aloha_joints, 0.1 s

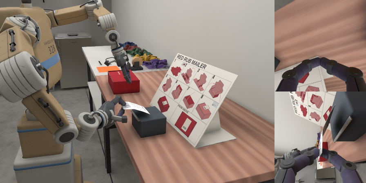R joints 57 79 -123 109 43 27 -120, 364 -283 124, 63 77 -11, -7 -8 -99, 0, tips 0 -8 145, 0 4 146. L joints 104 -3 -107 86 -67 -4 73, 448 13 126, 33 -10 -94, 30 95 0, 0, tips 0 6 142, 0 -4 143. Torso joints 540. Base. Camera 227 -1120 502, 21 91 -35, 97 -22 0
[1.824, -0.060, -1.868, 1.499, -1.171, -0.074, 1.270, 0.00, 0.000, 0.006, 0.142, 0.000, -0.004, 0.143, 1.003, 1.375, -2.140, 1.907, 0.746, 0.465, -2.099, 0.00, 0.000, -0.008, 0.145, 0.000, 0.004, 0.146, 0.540, 0.000, 0.000, 0.000]

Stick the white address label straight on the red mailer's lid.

[1.823, -0.060, -1.868, 1.497, -1.170, -0.074, 1.268, 0.00, 0.000, -0.010, 0.132, 0.000, 0.021, 0.126, 1.019, 1.435, -2.141, 1.970, 0.709, 0.478, -2.126, 0.00, 0.000, 0.002, 0.141, 0.000, -0.010, 0.139, 0.540, 0.000, 0.000, 0.000]
